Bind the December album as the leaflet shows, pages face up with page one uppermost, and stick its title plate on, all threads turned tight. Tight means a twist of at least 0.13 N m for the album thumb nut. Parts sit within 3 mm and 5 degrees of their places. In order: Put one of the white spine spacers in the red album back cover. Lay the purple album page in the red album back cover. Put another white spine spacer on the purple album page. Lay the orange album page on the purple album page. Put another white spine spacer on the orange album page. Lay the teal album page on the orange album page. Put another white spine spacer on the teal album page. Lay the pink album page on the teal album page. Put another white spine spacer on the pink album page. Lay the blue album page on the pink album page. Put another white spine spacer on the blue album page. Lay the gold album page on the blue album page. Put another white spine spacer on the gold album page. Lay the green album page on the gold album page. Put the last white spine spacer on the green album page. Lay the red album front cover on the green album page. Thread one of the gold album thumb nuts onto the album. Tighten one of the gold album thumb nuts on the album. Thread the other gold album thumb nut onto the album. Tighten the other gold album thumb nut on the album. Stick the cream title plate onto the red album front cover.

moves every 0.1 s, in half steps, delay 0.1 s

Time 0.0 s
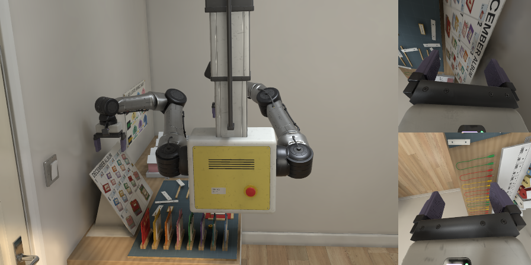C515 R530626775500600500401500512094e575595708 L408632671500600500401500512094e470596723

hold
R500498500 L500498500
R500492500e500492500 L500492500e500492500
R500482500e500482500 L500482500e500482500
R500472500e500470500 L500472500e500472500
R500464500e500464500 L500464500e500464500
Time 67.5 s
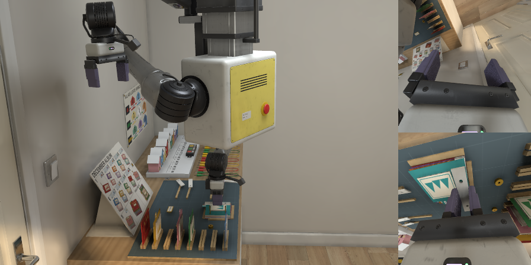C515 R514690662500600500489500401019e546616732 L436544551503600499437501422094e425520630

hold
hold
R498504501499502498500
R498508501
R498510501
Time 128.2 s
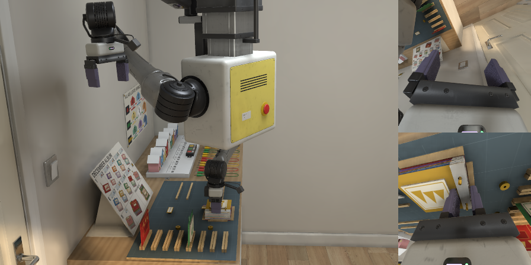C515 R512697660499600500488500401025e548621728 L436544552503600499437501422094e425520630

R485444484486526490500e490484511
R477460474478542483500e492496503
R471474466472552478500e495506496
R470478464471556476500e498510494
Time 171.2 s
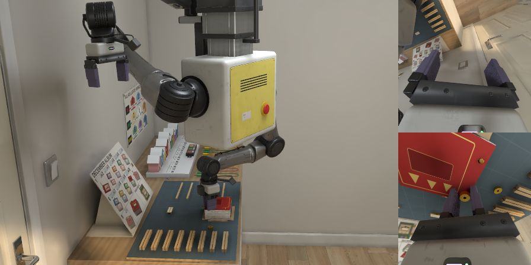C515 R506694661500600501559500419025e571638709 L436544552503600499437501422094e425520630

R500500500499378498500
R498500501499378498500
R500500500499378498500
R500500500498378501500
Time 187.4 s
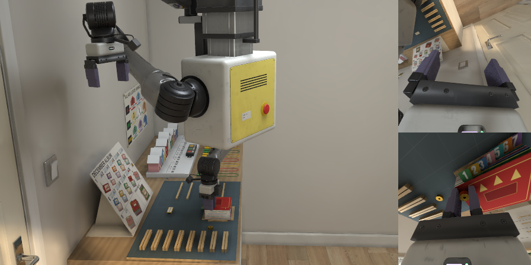C515 R506694661500600501561500580019e549624726 L436544551503600499437501422094e425520630

R501500502501622502500
R501500502501622502500
R501500502500622500500
R501500502500622500500
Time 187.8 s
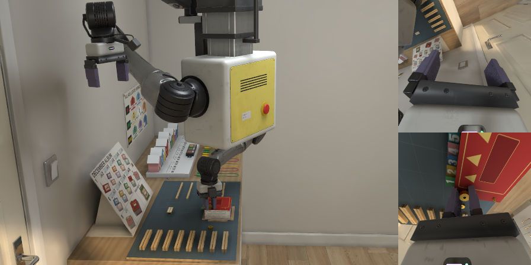C515 R506694661500600501600500505019e561631719 L436544551503600499437501422094e425520630

R501500502500622500500
R501500502501624502500
R501502502503622501500
R501502502500622500500
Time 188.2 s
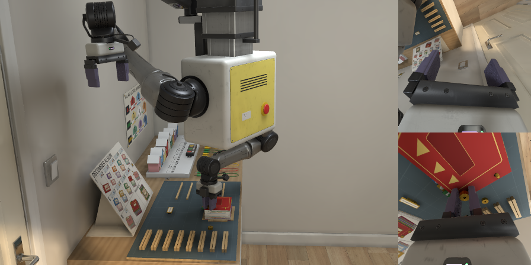C515 R506694661500600501567500426019e571637709 L436544551503600499437501422094e425520630

R501500502500622500500
R501500502500622500500
R500500500500622500500e535524435
R500500500500624500500
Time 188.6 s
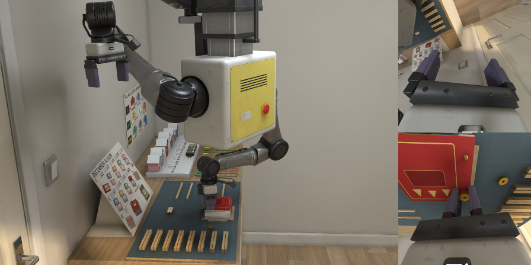C515 R506694661501600500487500401019e579643696 L436544551503600499437501422094e425520630

R500500500500624500500
R500500500502622499500
R500500500503622501500
R498500501501622502500
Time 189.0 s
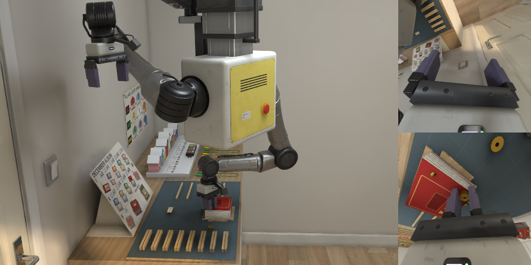C515 R506694661501600500415501447019e586647678 L436544551503600499437501422094e425520630

R498500501500622500500e514514394
R498500501500622500500
R500500500500614500500
R500502500502574499500
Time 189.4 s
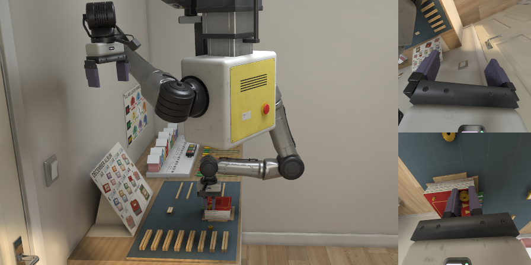C515 R506694661500600499405500530019e587650655 L436544551503600499437501422094e425520630

hold
R500500500500504500500
hold
R500500500500498500510
R500500500500498500507
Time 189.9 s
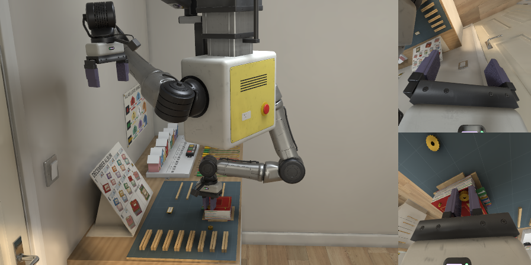C515 R506694661500600499409501542019e587650650 L436544552503600499437501422094e425520630

hold
hold
hold
R500500500
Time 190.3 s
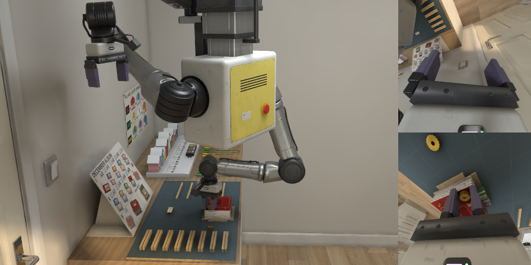C515 R506695661500600499409501542026e587650651 L436544552503600499437501422094e425520630

R500500500500492500500e503500517
R500500500501452502500e506498558
R498500501501406502500
R499500503500382500500
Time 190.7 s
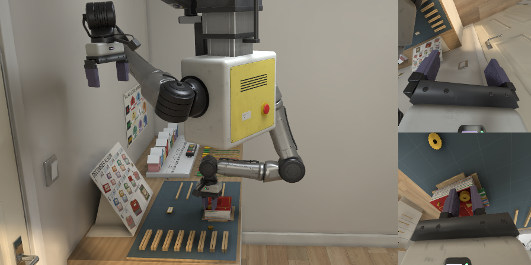C515 R506695661500600500402500521026e588649661 L436544551503600499437501422094e425520630

R500500500499376498500
R500500500500378500500e483484612
R500500500500378500500
R501500502500378500500
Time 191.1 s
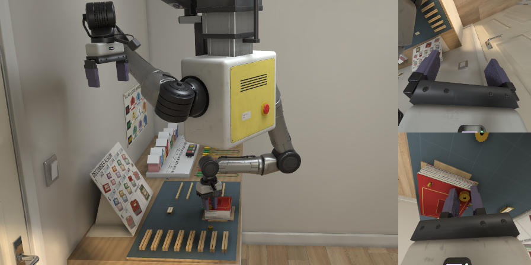C515 R506695661500600501421500438026e584646683 L436544551503600499437501422094e425520630

R500500500499378498500
R500500500499378498500
R500498500500378500500
R500498500500378500500
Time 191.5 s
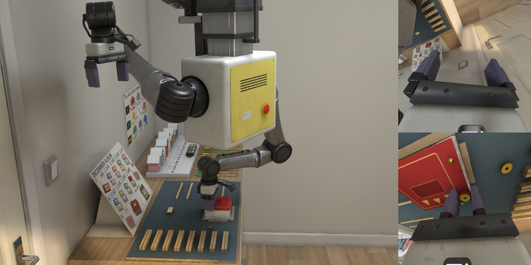C515 R506695661500600501497501400026e577641700 L436544552503600499437501422094e425520630

R500500500500376500500
R497500499500378500500
R500500500500378500500e452468559
R500500500500378500500
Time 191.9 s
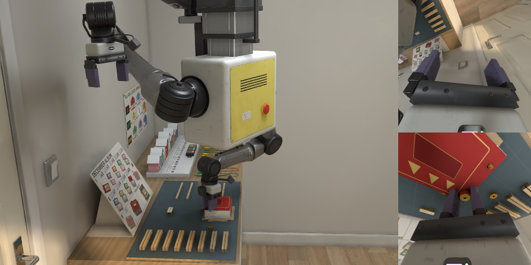C515 R506694661499600501575502434026e569636712 L436544552503600499437501422094e425520630

R500500500502378499500
R500500500501378497500
R500500500499378498500
R498498501500378500500
